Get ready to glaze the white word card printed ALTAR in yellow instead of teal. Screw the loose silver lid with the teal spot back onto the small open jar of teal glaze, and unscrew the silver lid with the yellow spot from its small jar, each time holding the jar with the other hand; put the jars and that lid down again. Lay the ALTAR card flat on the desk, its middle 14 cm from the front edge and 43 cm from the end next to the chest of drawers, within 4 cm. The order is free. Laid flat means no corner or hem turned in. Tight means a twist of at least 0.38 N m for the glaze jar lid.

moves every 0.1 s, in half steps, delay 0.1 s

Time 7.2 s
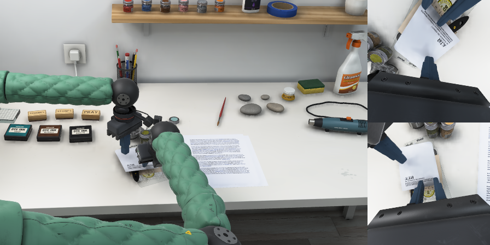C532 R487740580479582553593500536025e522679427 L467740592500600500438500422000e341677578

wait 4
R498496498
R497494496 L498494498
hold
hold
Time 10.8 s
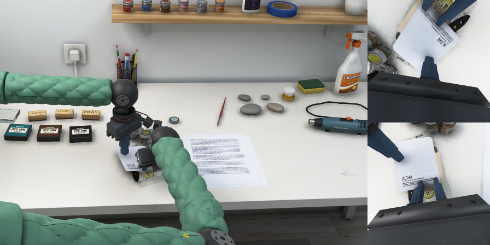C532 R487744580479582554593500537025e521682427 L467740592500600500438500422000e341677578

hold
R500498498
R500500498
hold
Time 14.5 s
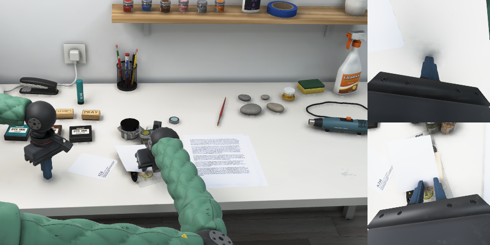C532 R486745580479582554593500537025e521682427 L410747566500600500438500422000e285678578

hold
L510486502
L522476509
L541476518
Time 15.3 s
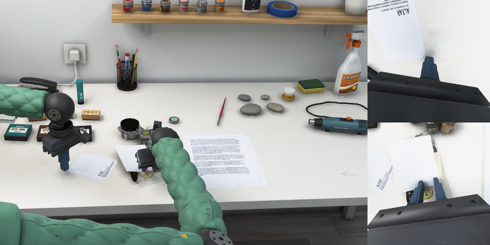C532 R487745580479582554593500537025e521682427 L427743575500600500438500422000e301678580

L565498529
R499500496 L548502521
L532510513
R498500498 L515516508
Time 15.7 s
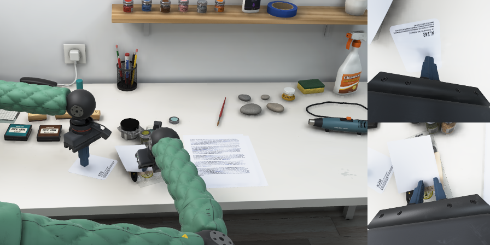C532 R487745580478582554593501537025e521682427 L438745580500600500438500422000e312679580

L504516501
L500510498
hold
R500500498
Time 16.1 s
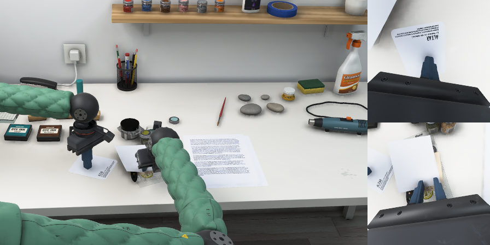C532 R487745580479582554593500537025e521682427 L439747581500600500438500422000e312680580

L500498498
hold
L501500496
hold
L500500498
L497500496
L489502492
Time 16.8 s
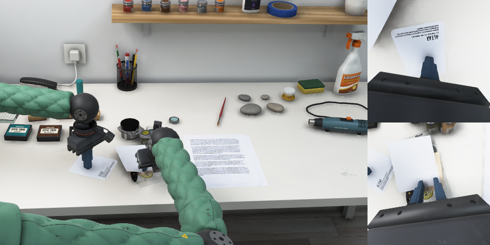C532 R487745580479582554593500537025e521682427 L439747580500600500438500422000e312681580

L478502485
L466500477
R498502498 L457500472
L451502469
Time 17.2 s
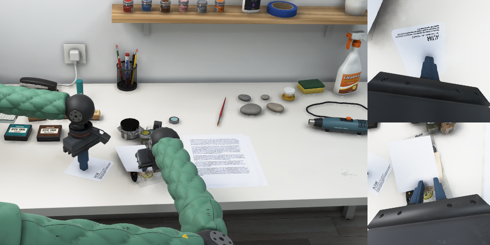C532 R487745580479582554593500537025e521682427 L434747577500600500438500422000e306681580

R499500496 L449502467
L449502467
L451502469
L455502470
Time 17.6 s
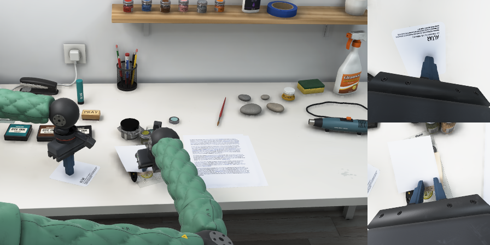C532 R487745580479582554593500537025e521682427 L423747571500600501438501422000e297680579

R500502498 L457502472
L466502477
L475502483
hold
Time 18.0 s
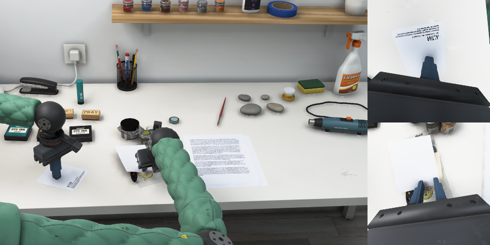C532 R487745580479582554593500537025e521682427 L416747566500600500438501422000e290680578

hold
L499502496
hold
R500498498 L499498496
R499482492 L499482496
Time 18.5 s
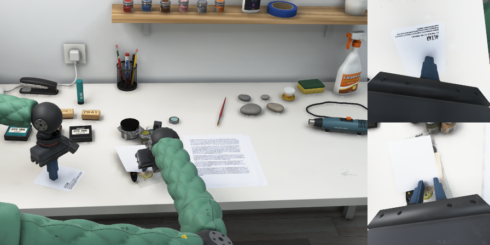C532 R487745580479582554593500537025e521682427 L415747565500600500438500422000e290680578

R502462488502498500539 L500458498
R510438484507494505500 L509430503
R520432483512490510500 L520420511500498500540
R528440488518486515500 L544428526500496500540
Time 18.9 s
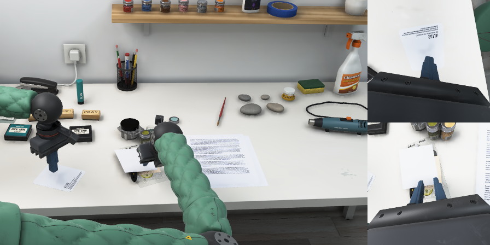C532 R489734578474578556592502540046e524680422 L417735567500600500438500421000e291676580

R532456495523484519500 L567446543500496500540
R537466503527482520500e490532485 L581466555500494500540
R535472505527480520500e483538494 L586480558500492500520
R535474503525482520500 L585486556500494500500
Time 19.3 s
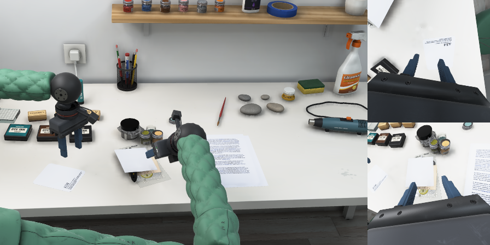C532 R496727578455563564585506553064e523685416 L433727578500600500442500419050e306674582

R533472501525482520500 L587486556500494500500e598494504
R533472501527482520500 L585486556502492500500
R533474501527480520500 L586484558502492500500
R534476499527480520500 L587484558502494500500
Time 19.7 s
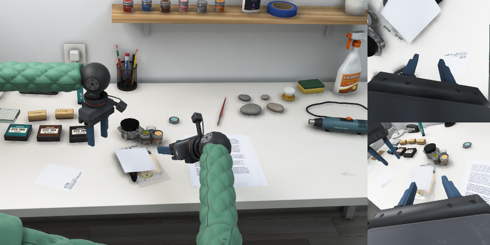C532 R503722579438542566575508565064e518694416 L451725590500600499446499416050e325672583

R533474501527482520500 L587486558502494500500
R535474501525482520500 L587488558502494498500
R532472499525482520500e468506568 L584488558502492498500
R532472497525482519500e469496573 L584486558502492500500
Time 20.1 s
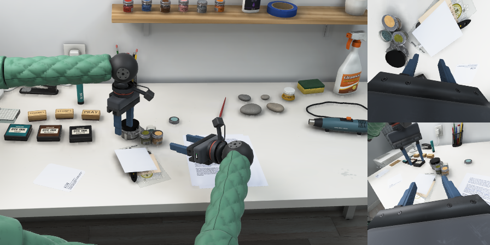C532 R511717579424519563564505576064e511700424 L470723603500600499450499413050e345669581

R532472497525482519500e466492582 L585484556502494500500
R524480498518486515500e471488577 L576486551502494500500
R516484500514490510500 L568488547502494498500
R508488499507496505500 L550490535502496498500
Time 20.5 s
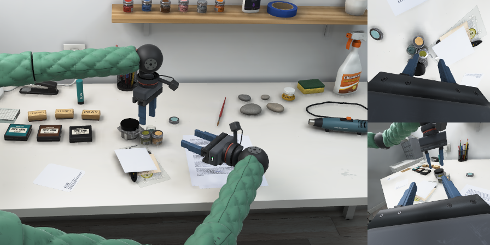C532 R518713579417501556556500583064e507699434 L487721615499600499454499411050e366664576

R500492498 L532492524
R497496496500500500500 L512494510502498500500
hold
L498500498
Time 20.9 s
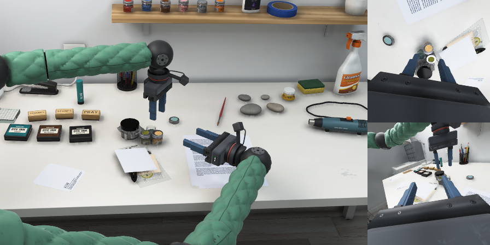C532 R518712579416500555555500584064e507699435 L492720618500600499456499410050e372662573

hold
hold
hold
hold
L494496501
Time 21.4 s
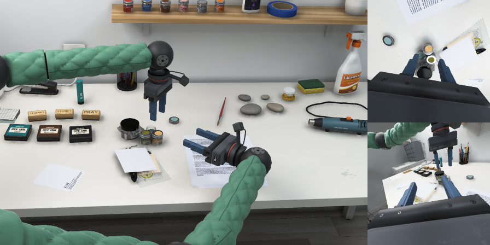C532 R518713579417500555555500583064e507699435 L492720618500600500455500410050e372662573

hold
hold
hold
L498514498
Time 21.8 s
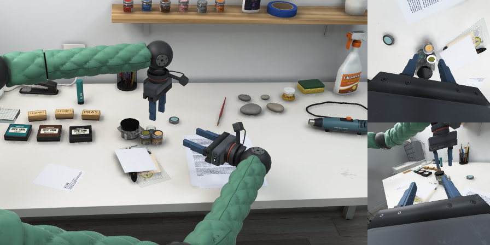C532 R518713579416500555555500584064e507699435 L491720618500600500456500410050e372662573

L500532498
L500550498e533516475
L500558498e537516474
L498554498
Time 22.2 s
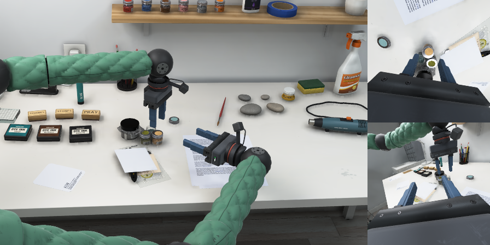C532 R518713579417500555555500583064e507699435 L492730618500600500455499410050e373665572

L498546498
L496534499
L498524498
L498510498
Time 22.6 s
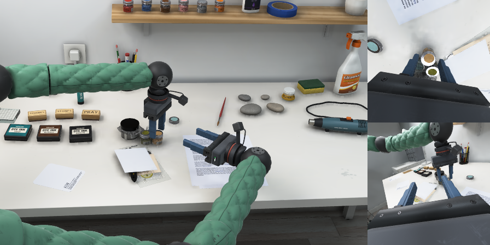C532 R518713579416500555555500584064e507699435 L492739618500600500456499410050e374669570

hold
hold
L498496498500500498477
hold
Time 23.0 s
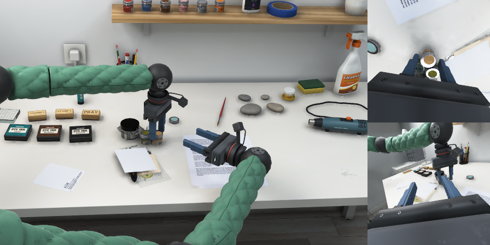C532 R518713579417500555555500583064e507699435 L492739618500600500456500410050e374669569

hold
hold
hold
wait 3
L498478498
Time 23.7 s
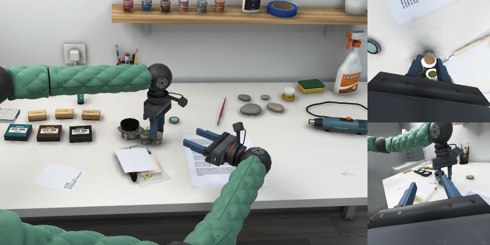C532 R518713579417500555555500583064e507698435 L492739618500600500456500410037e374669570

L498462498500504500500
L498452500502518500500
L498450498500534500500
L497444496500550500500
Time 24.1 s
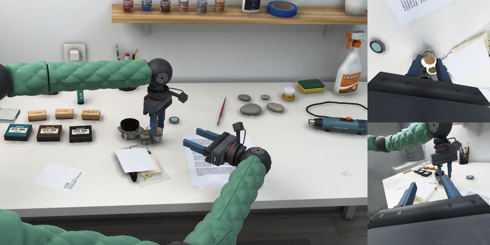C532 R518713579416500555555500584064e507699435 L492732618500600500448501415037e373666571

L499440494500560500500
L506444483500564500500
L514452470500566500500e529474492
L520462455500568500500e533478489
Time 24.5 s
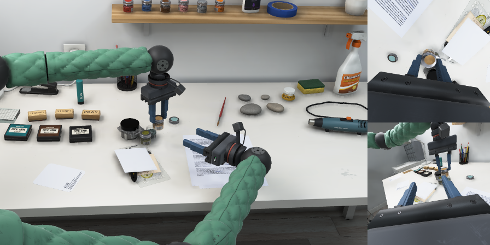C532 R518713579417500555555500583064e507699435 L493721616500600500416500446037e372660574

L525466448500566500500e536484484
L526472442498566500500e542488482
L526474442498566500500
L527472439500568498500
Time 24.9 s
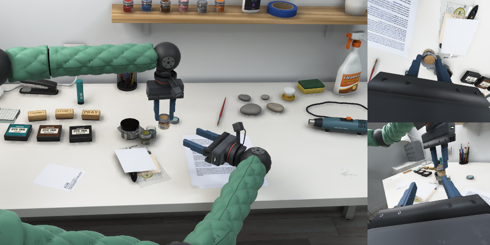C532 R518713579416500555555500584064e507698435 L499715605500600500400500492037e375656573

L525474440500568498500
L526474442500568500500
L528474441500568500500
L532478445500568500500
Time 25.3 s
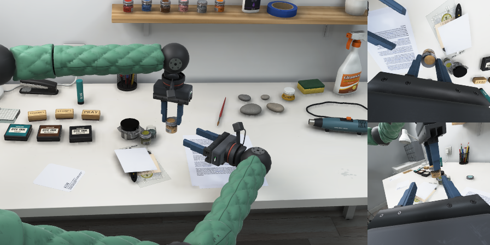C532 R518713579416500555555500584064e507698435 L505710592500600500409500542037e380654571

L533484451500564500500e552488470
L538488454500562500500e557488465
L539492462500558498500e559488465
L536498468500550498500e557494463
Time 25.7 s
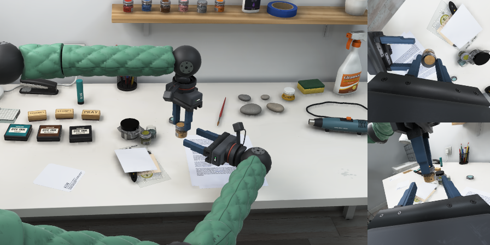C532 R518713579416500555555500584064e507699435 L513708582499600500438500578037e388651567

L531498475500542500500e553502460
L521498481500530500500e547502465
L512498488500520500500
L505496495500510498500
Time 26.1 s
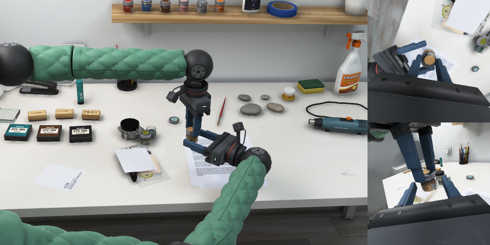C532 R518713579416500555555500584064e507698435 L520708577499600500462500592037e393650563

hold
R496496501 L496496501
hold
R496496499500500500461
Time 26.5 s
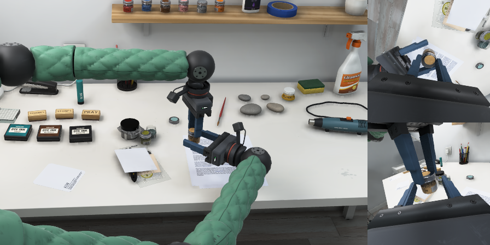C532 R518713579417500555555500583064e507698435 L521708577500600500464500593037e393650563

hold
R498496498
hold
hold
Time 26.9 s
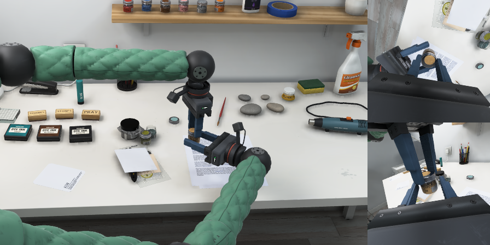C532 R518713579416500555555500584035e507698435 L521708577500600500464500593037e393650563

hold
L498496498500498500500
R498496498500504500500 L498496498500486500500
R498496500500506500500 L498496498500468500500
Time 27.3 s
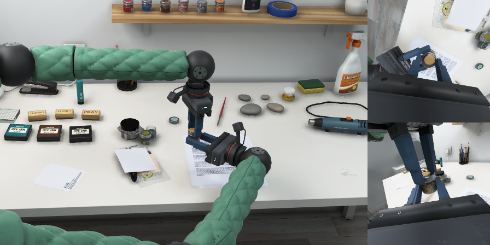C532 R518713579416500555555500584034e507698435 L521708577500600500462500593037e394650563

R498496502500512498500 L496496501500444500500
R498496502500520498500 L496496501500422500500
R498496502500524500500 L498496498500404500500
R500496500500524500500 L497494496500396500500e523512480
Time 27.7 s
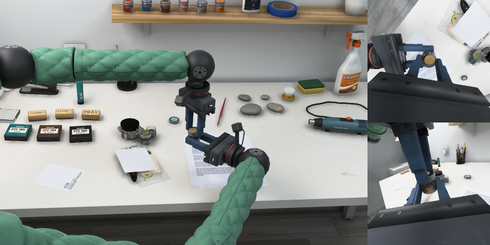C532 R518713579422500562562500578034e507702429 L521708577500600499422501563036e393652563

R500496500500522500500 L497494496502394500500
R498496502500522500500 L498494498502396500500
R498498502500520500500 L498496500500396500500e523508480
R498500502500520500500 L498496498500396500500
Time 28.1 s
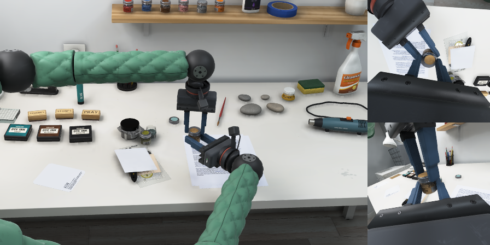C532 R518712579433500574574500567034e506707421 L521708577500600499401500489036e394654562

R498498502500520498500e496512488 L498494498500394500500
R498498500500520498500 L498496498500394500500
R498496500500518500500 L498494498500396500500
R498498500500520500500 L498494498500394500500
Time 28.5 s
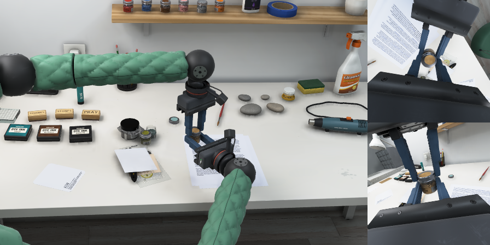C532 R519712580444499583583500556034e506711414 L521708577500600499437500422036e394657561

R498498500500520498500 L498496498502396500500e523510478
R498498500500518498500 L498496498500396500500
R498498500500518498500 L498494500500396500500
R498500500500520498500 L498496500500394500500
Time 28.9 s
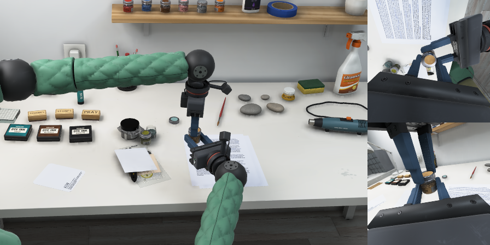C532 R519712580457500590590500543034e505714409 L521708577500600500509500400036e394661559

R498498500500520500500 L498494500500392500500e523510478
R498498500500518498500 L498494500500396500500
R498498500500520498500e499504496 L498492500500394500500
R498498498500520498500 L498494498500394500500
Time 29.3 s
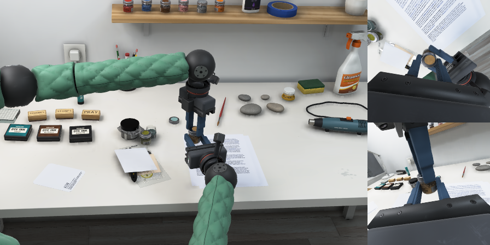C532 R520712580471500596596501529034e505715404 L521707577500600500577500436036e395664557

R498498498500520498500 L498494498502394500500
R500498498500518498500 L498494500502396500500e521508477
R498498500500518498500 L498494500500396500500
R498498500500520498500 L496492503500394500500
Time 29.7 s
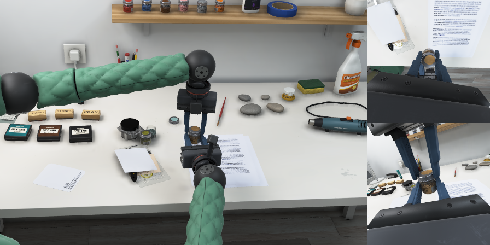C532 R520712580486500599599500514034e508713401 L521707577499600500600501508036e396668555

R500500500500520498500 L496494501500396498500
R500498500500518498500 L498492500500396498500e521508479
R500496500500518500500 L498492498500394500500e523504478
R500496498500518500500 L498490498500396500500
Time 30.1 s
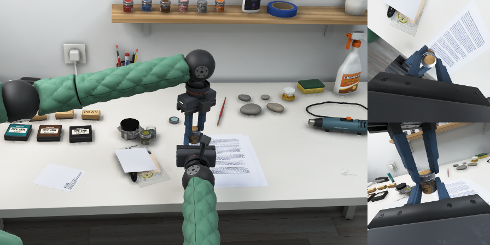C532 R520712581500500600600500500034e516704399 L521707577500600500566500576036e398672552

R500498498498516500500 L496492499500414500500
R498496500498512498500 L496494501500438500500
L496498501500466500500
R498494500500502500500 L496498499
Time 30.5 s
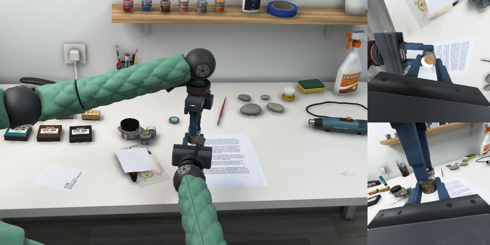C532 R521713580509500600600500491034e522694400 L521707577499600500523500597036e399675549

hold
R498494498 L496496499500500500500
hold
hold
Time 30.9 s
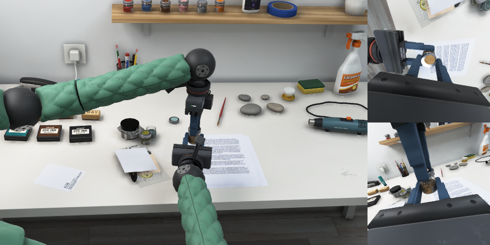C532 R521713580509500600600500491034e522694400 L521707577500600500523500597036e399675549

L496494501
L496482503
L493470509500504500500
L484470531500512500500
